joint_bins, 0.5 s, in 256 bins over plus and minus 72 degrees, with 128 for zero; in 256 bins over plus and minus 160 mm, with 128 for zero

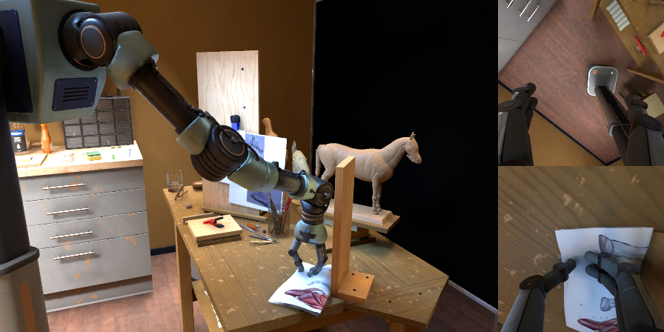R joints 10 39 49 47 -70 64, 387 -569 798, 0 8 -100, -4 -100 -8, 12, tips 0 -16 146, 12 13 146, -12 14 146. L joints 14 125 138 -55 76 -51, 313 327 1297, 0 0 -100, 0 -100 0, 126, tips 0 75 145, 12 -74 147, -12 -74 147. Torso joints 859. Camera -561 -846 1353, 87 42 -25, 43 -90 -1

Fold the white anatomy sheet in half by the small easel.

132 129 121 129 129 123 31 128 128 128 128 128 128 128 129 128 128 128 128 128 128 128 255 128 128 128 128 128 128 128 128 128 128
